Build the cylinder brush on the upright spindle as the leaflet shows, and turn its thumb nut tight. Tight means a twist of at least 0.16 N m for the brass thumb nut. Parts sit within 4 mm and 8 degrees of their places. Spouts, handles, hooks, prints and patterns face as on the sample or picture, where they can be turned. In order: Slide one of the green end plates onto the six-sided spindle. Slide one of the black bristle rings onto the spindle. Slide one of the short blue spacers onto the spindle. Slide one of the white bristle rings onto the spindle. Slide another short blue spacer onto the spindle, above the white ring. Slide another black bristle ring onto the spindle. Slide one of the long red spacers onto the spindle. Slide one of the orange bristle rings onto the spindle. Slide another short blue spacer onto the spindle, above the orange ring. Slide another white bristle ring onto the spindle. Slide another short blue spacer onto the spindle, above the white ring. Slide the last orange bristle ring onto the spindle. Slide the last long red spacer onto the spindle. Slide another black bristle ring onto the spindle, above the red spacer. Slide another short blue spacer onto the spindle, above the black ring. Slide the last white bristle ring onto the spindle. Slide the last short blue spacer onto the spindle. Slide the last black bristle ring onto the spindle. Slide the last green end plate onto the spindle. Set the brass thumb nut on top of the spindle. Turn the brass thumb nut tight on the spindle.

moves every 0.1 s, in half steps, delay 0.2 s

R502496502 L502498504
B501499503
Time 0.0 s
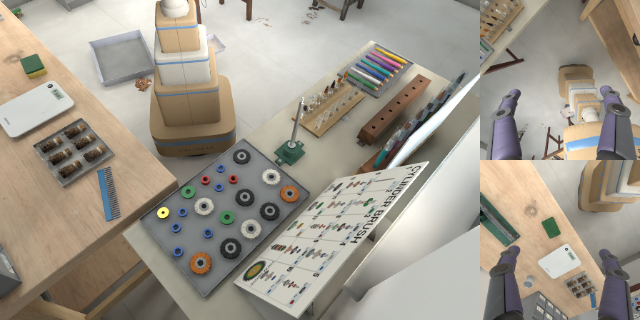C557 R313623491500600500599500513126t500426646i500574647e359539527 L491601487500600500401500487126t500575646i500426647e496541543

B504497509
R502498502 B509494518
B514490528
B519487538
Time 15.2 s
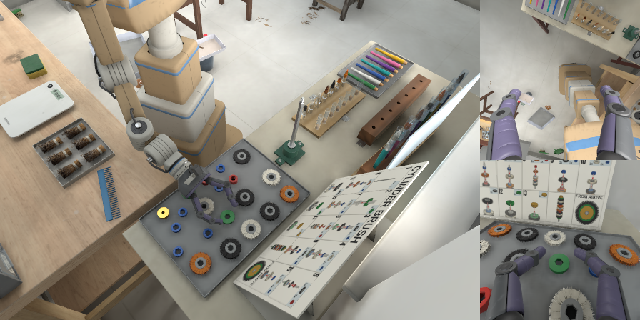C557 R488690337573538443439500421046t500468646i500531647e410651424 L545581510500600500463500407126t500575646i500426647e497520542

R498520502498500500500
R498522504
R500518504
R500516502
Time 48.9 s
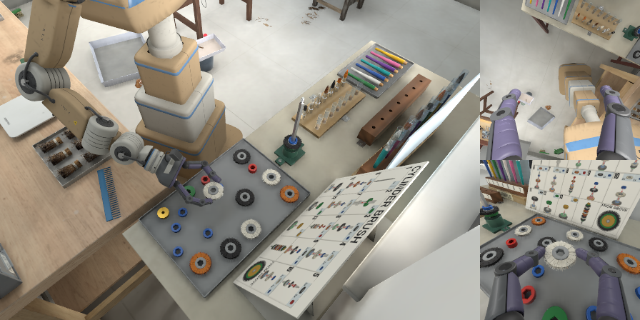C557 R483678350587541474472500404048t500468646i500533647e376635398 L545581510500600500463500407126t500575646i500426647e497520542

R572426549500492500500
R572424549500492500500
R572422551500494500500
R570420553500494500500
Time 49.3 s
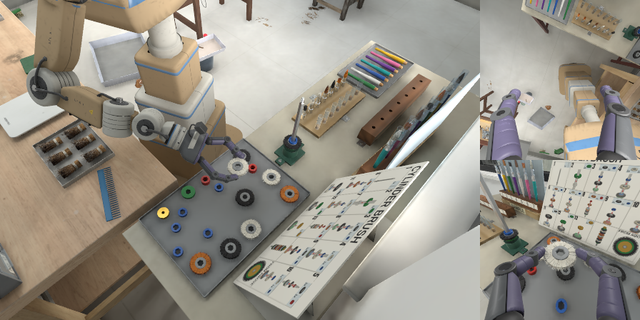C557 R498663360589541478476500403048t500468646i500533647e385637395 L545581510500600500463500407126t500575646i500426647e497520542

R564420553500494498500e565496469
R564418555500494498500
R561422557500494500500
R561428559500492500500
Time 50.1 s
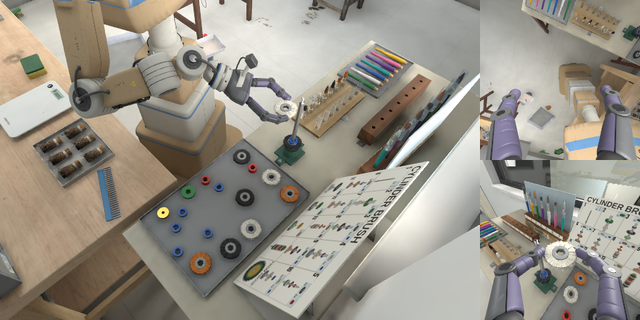C557 R527635383590541485484500401048t500468646i500533647e416636388 L545581510500600500463500407126t500575646i500426647e497520542

R527502529
hold
hold
hold
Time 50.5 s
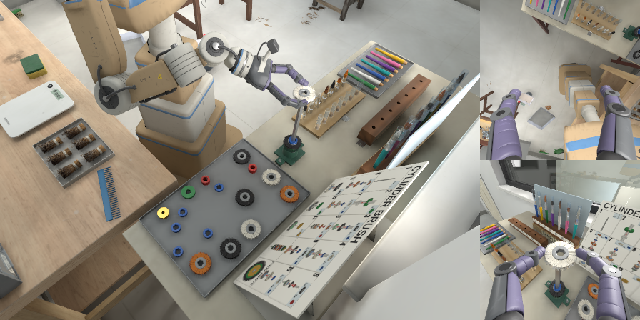C557 R535635391590541487486500401048t500468646i500533647e423638392 L545581510500600500463500407126t500575646i500426647e497520542

hold
hold
R498496502
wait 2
R498506502500496500500
R498516502500494500500
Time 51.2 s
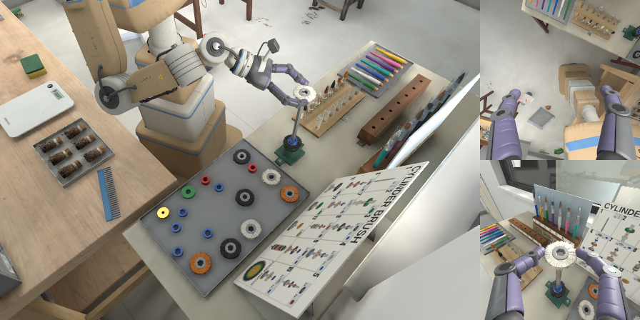C557 R535635390590541487486500401048t500468646i500533647e422638392 L545581510500600500463500407126t500575646i500426647e497520542

R498522502
R498524504500498500500
R498524504
R498528502
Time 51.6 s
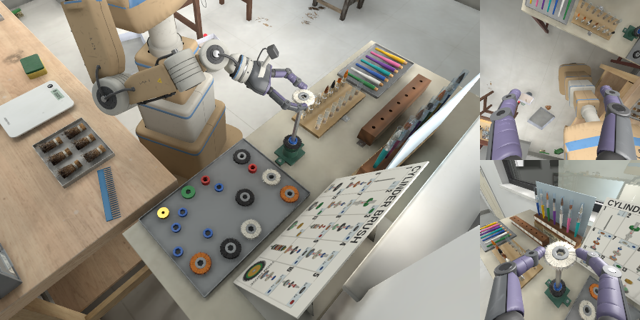C557 R535639390591541490489500401048t500468646i500533647e420638393 L545581510500600500463500407126t500575646i500426647e497520542

R498540502e486508509
R498554504e483510513
R498570502e483514519
R498584502e485516525
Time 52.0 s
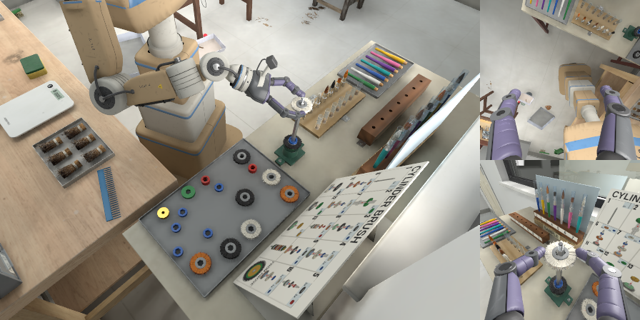C557 R535648390591541490489500401048t500468646i500533647e417640395 L545581510500600500463500407126t500575646i500426647e497520542

R498588502e491516526
R498586502e497514526
R498584502e501512524
R498574502e507508520
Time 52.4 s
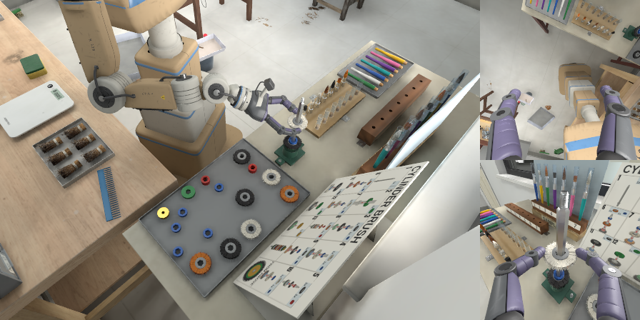C557 R535667390591541491490500401048t500468646i500533647e414644400 L545581510500600500463500407126t500575646i500426647e497520542

R498552502e507504514
R498536504t500507499i500490498e508502508
R498514502t500502500i500497500
R498502502t500499500i500501500
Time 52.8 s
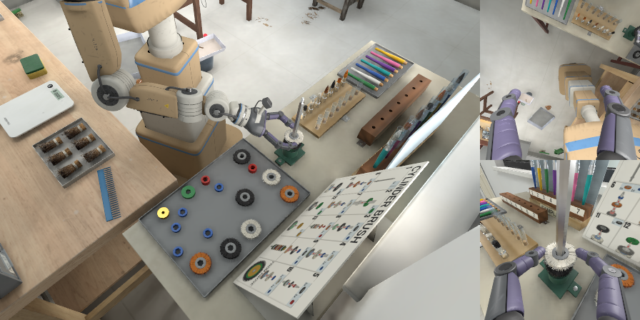C557 R535679391591541490489500401048t500468646i500533647e414645403 L545581510500600500463500407126t500575646i500426647e497520542

Rt500497500i500503500
Rt500495500i500505500
Rt500493500i500507500
Ri500505500
Rt500497500i500502500
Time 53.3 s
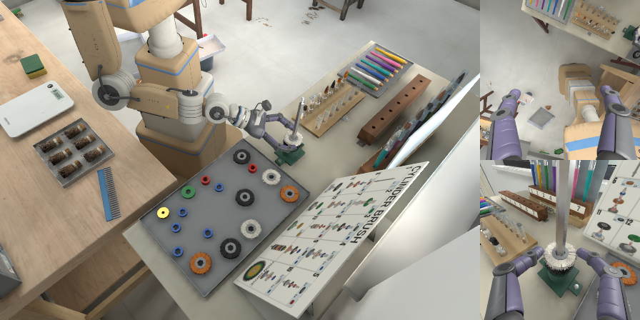C557 R535680391591541490489500401057t500463646i500537647e414645403 L545581510500600500463500407126t500575646i500426647e497520542

hold
hold
R478492505
R454486506500502500500t500506500i500494500
R428484499500506500500t500512500i500488500
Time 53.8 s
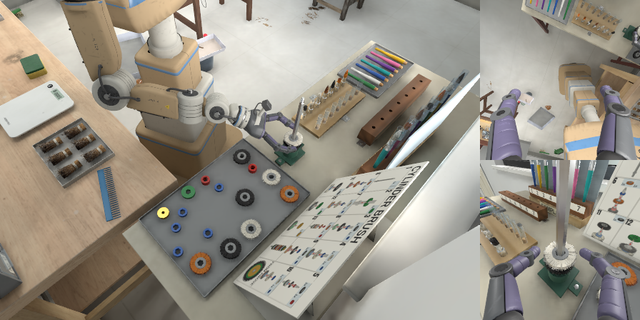C557 R535680391591541490489500401064t500459646i500540647e413645403 L545581510500600500463500407126t500575646i500426647e497520542

R415486486500512500500t500512500i500488500
R411496468500522500500
R414504450500530498500t500504499i500494498
R417512440498536500500t500504500i500495500
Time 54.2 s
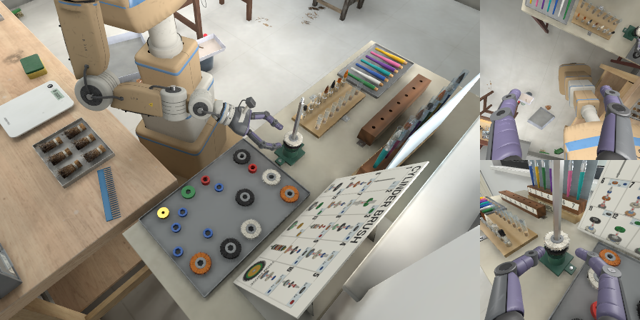C557 R519677389590541485483500401042t500471646i500530647e397645404 L545581510500600500463500407126t500575646i500426647e497520542

R417518438498536500500t500503499i500496499
R417526440500538500500t500502501i500498501e460500532
R419530442500536500500t500503499i500496499
R421534440498536500500t500499500i500501500
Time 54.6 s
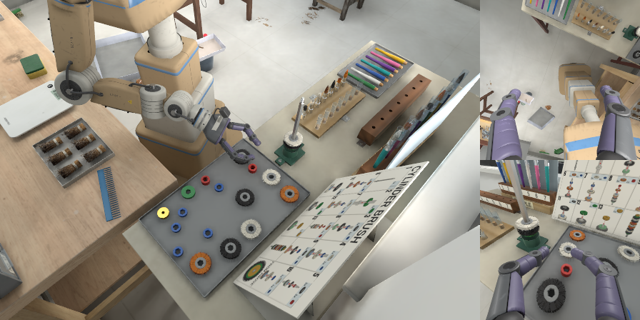C557 R502681376584541464460500408033t500475645i500524646e386645410 L545581510500600500463500407126t500575646i500426647e497520542

R427534443498534500500t500500501i500501500
R438530455498530500500t500499501i500501501
R453522468500522500500
R475512483500512500500
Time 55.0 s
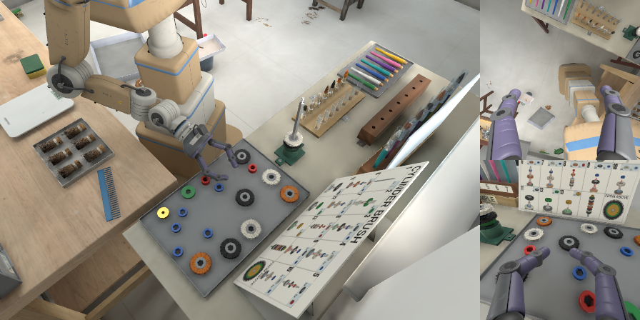C557 R486688363573541445439500420032t500475646i500524646e382645416 L545581510500600500463500407126t500575646i500426647e497520542

hold
hold
hold
hold
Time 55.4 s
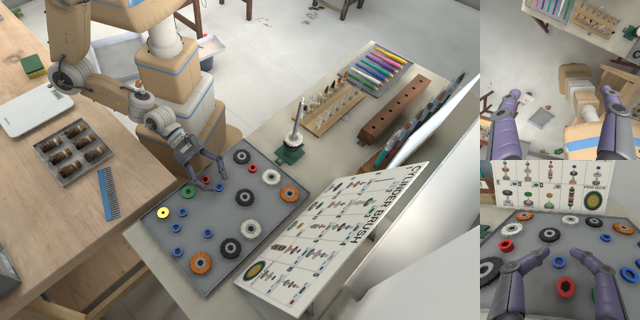C557 R481691359568541439434500425032t500475646i500524647e382645418 L545581510500600500463500407126t500575646i500426647e497520542

hold
hold
R500496502
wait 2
R500512504
R498528504
R498532502
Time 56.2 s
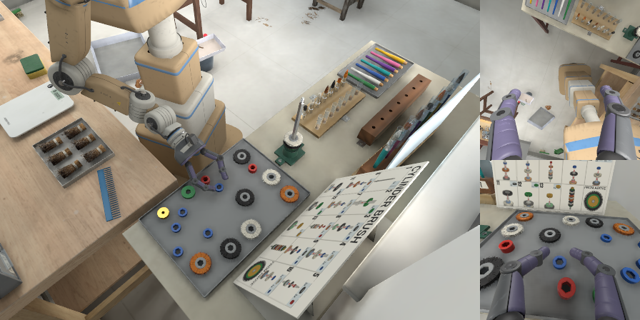C557 R481691359568541439434500425032t500475646i500524647e382646418 L545581510500600500463500407126t500575646i500426647e497520542

R498524502
R498512502
hold
hold
